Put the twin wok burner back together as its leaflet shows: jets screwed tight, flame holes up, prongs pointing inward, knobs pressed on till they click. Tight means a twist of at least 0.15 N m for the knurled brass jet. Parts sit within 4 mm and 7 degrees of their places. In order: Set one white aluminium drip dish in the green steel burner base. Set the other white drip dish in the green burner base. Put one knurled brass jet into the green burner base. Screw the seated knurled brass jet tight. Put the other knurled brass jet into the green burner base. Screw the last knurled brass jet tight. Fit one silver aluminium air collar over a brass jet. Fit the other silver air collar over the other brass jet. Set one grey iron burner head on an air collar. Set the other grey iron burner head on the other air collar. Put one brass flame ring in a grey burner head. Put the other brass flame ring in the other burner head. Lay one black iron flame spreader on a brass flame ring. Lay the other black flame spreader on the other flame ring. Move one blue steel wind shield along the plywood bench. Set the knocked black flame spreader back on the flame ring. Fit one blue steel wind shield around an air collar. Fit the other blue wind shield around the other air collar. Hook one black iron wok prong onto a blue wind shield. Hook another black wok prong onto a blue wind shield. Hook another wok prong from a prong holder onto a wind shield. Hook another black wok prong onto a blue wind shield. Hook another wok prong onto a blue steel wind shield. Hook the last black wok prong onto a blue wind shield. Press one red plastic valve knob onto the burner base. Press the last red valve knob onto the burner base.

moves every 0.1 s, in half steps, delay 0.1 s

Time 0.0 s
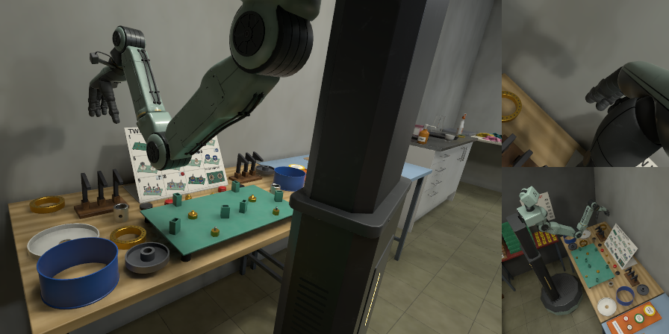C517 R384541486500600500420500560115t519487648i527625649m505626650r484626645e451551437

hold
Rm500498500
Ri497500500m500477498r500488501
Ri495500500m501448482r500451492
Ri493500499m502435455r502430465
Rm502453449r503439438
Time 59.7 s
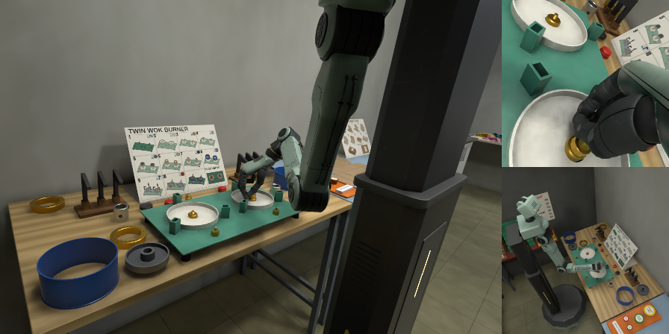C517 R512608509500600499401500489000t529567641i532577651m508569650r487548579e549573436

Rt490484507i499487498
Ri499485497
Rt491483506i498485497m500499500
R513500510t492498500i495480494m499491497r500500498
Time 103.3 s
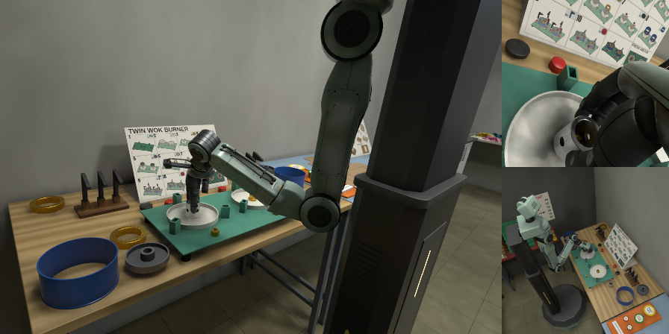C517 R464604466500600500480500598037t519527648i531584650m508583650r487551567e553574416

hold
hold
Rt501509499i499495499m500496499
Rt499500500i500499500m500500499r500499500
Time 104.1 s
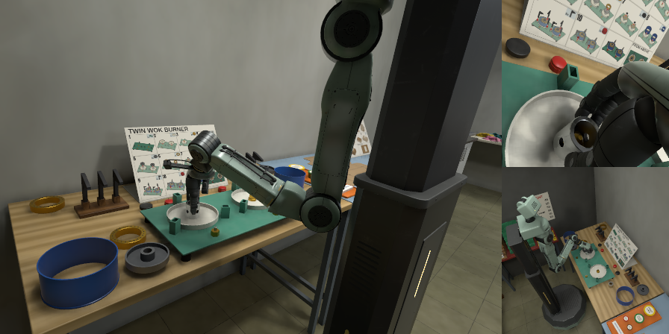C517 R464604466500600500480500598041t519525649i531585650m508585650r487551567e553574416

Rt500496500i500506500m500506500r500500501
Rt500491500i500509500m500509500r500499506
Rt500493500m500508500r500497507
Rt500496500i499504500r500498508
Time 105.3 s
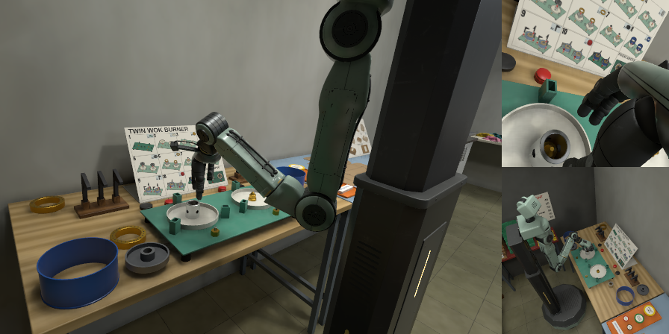C517 R468590470499600500479500598057t519518649i530594650m508594650r487548579e550574417

R564474569501496498500
R565488572501496498500
R565500572
R565510572503498499500
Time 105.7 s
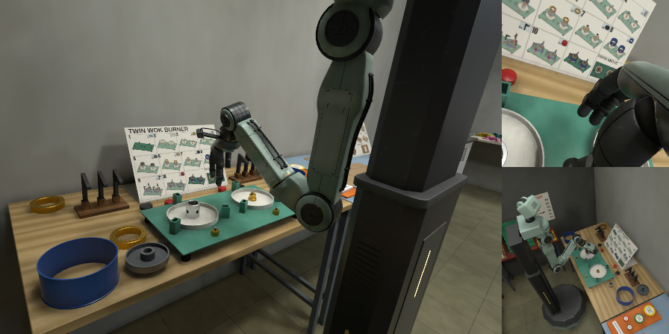C517 R482584486500600499475500597057t519518649i530594650m508594650r487548579e552574416

R563514571503496499500
R564518569503496499500
R566520570503496499500
R565522572
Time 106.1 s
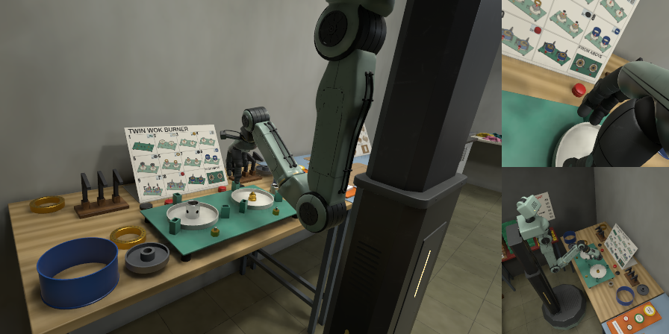C517 R496588501500600500472500596057t519518649i530594650m508594650r487548579e553574414

R566522574502498501500
R568522575503496499500
R568520575501496498500
R566520574501496498500
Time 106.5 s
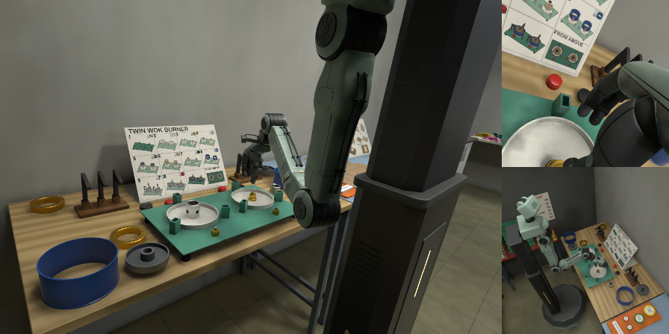C517 R511592518500600500469500595057t519518649i530594650m508594650r487548579e550574417

R566520574503496499500
R566522574
R566522574501498498500
R565520572501496498500
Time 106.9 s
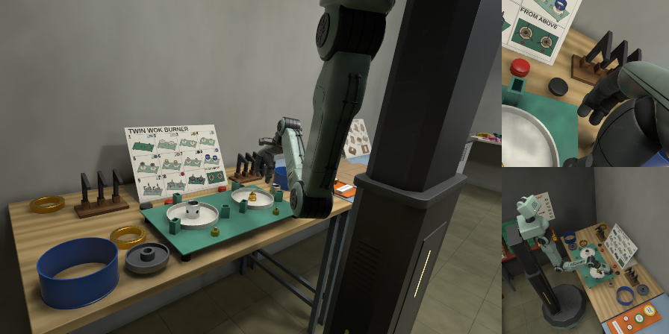C517 R526597534500600500467500594057t519518649i530594650m508594650r487548579e549574427

R562518568502496501500
R554516561502496501500
R540512543
R519506521
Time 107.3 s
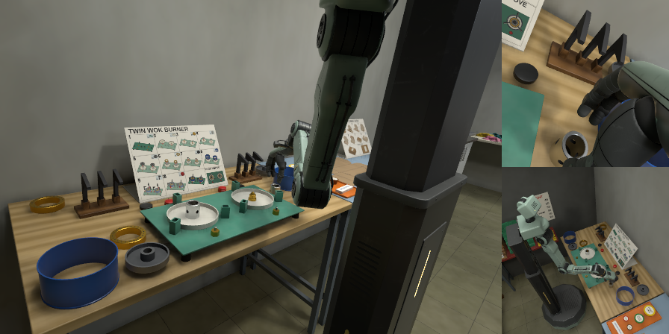C517 R539601549499600500463500593057t519518649i530594650m508594650r487548579e551572440

hold
hold
hold
R500500500
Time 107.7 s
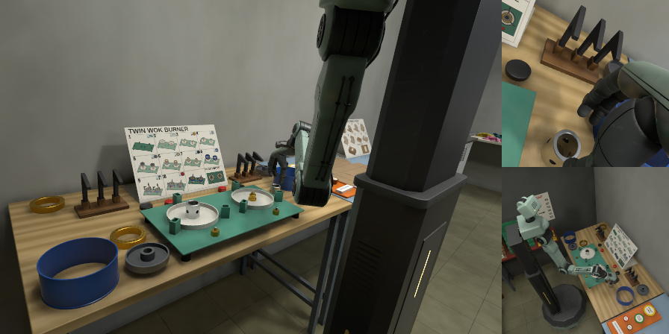C517 R541601550500600500463500593057t519518649i530594650m508594650r487548579e552571442

R500504500
R500518500
R500532500
R500544500
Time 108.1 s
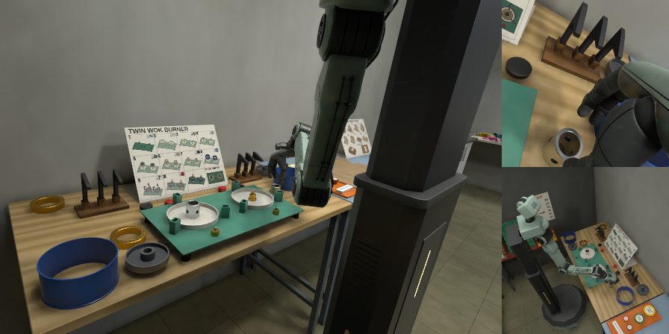C517 R541604550500600500464500593057t519518649i530594650m508594650r487548579e552571442

R500548500501500498500
R500542500
R498528499
R498514499
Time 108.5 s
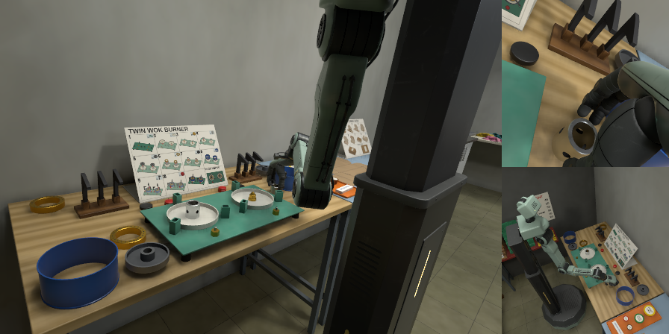C517 R541613550501600500464500593057t519518649i530594650m508594650r487548579e552572440

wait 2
Rt500501500i500499500m500499500
Rt500504500i500496500m500495500
Rt500505500i500495500
Rt500505500i500495500m500495500
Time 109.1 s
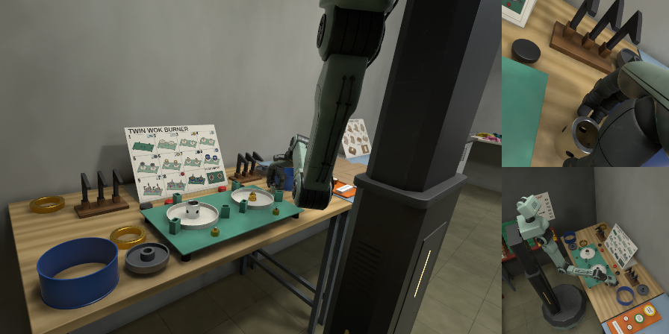C517 R540614550501600500464500593055t519519649i530593650m508593650r487548579e552572439

Rt500504500i500494500m500495500
Rt500504500i500494500m500495500
Rt500504500i500494500m500495500
Rt500504500i500494500m500495500
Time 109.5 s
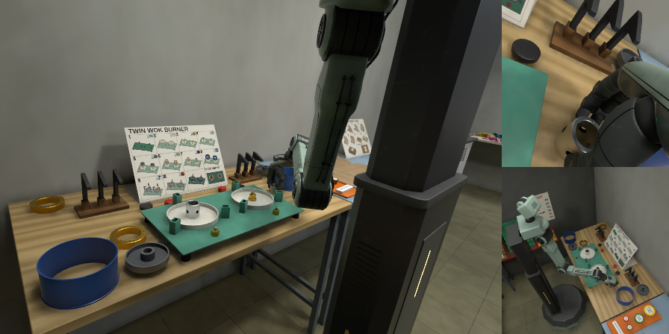C517 R540614550501600500464500593043t520524649i530586650m508586650r487548579e552572439

Rt500499500i500499500m500494500
Rt500504499i500497499m500498499
Rt501512498i499494498m500496498r500501497
Rt501517497i499492498m500495497r500500496
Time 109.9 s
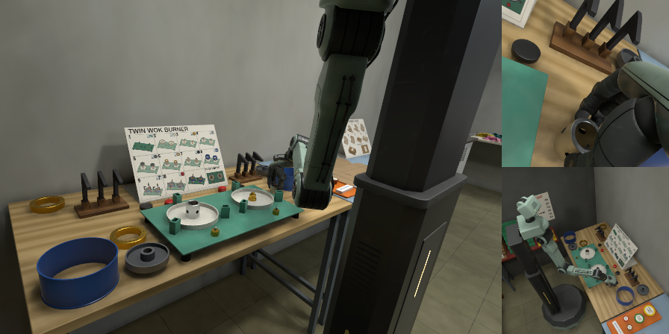C517 R540614550501600500464500593040t519524649i531583650m508582650r487548579e552572439

Rt501514498i499494499m500496499
Ri499493499m500495499r500500497
R500498500r500500497
R499482497500498500500m500494498r500500497
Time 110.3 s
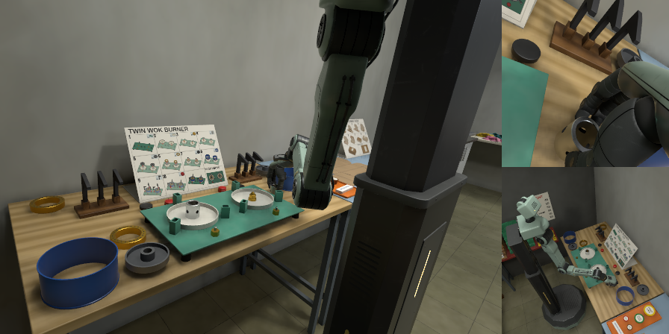C517 R540614550501600500464500593038t519526649i531584650m508583650r487548575e552572439

R495458491500496500500r500501497
R484440476500490500500t501514497r500501497
R470436454498484499500t501515497i499491498m500493498r500501497
R458442436498478499500t502517497r500501497
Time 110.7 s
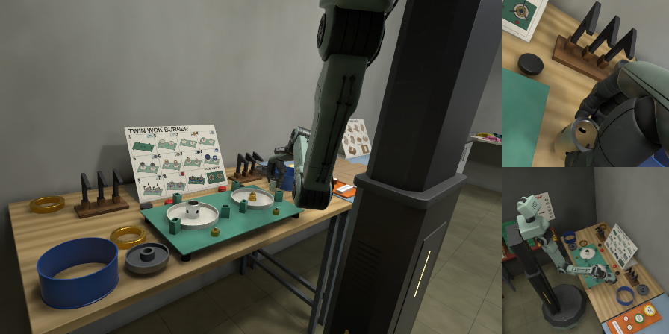C517 R538605546501600501458499591038t519526649i530583650m508582650r487549571e551572439

R450454428499472502500t502518496i499490497m499492497
R446466422497470501500r500501498
R445472420497468501500i499490498r500502499
R446478418497468501500
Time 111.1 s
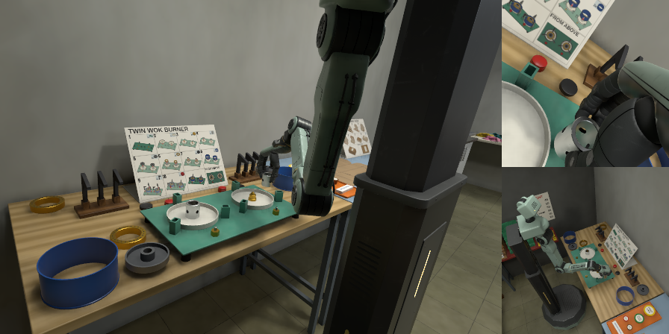C517 R527595530501600501441500580037t520526649i531583650m508582650r487551568e550573431

R446482418497468501500
R451490427497472501500
R460500441497478501500
R474504465497486501500
